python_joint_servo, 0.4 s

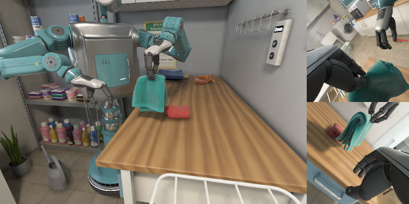R joints 47 64 -51 128 58 -46 14, 450 -174 934, 16 16 -97, 69 69 23, 35, tips 15 22 125, 21 72 125, 4 72 125. L joints 78 22 -55 91 79 -72 -12, 532 1 1043, 4 -13 -99, -33 93 -14, 2, tips 17 -35 125, 22 -53 126, 3 -51 126. Torso joints 292. Base. Camera 1028 -331 1163, -77 53 -36, 57 82 -2
right.servo_j([0.826, 1.125, -0.898, 2.235, 1.014, -0.803, 0.252])
right.gripper.move(0.035)
right.move_thumb(0.015, 0.022, 0.125)
right.move_index(0.021, 0.072, 0.125)
right.move_middle(0.004, 0.072, 0.125)
left.servo_j([1.366, 0.383, -0.964, 1.580, 1.383, -1.256, -0.204])
left.gripper.move(0.002)
left.move_thumb(0.017, -0.035, 0.125)
left.move_index(0.022, -0.053, 0.126)
left.move_middle(0.003, -0.051, 0.126)
torso.move(0.292)
base.move(0.000, 0.000, 0.000)

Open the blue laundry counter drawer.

right.servo_j([0.316, 1.138, -0.739, 2.251, 0.379, -0.408, 0.578])
right.gripper.move(0.036)
right.move_thumb(0.015, 0.021, 0.125)
left.gripper.move(0.000)
left.move_thumb(0.020, -0.073, 0.106)
left.move_index(0.019, -0.026, 0.112)
left.move_middle(0.005, -0.037, 0.119)
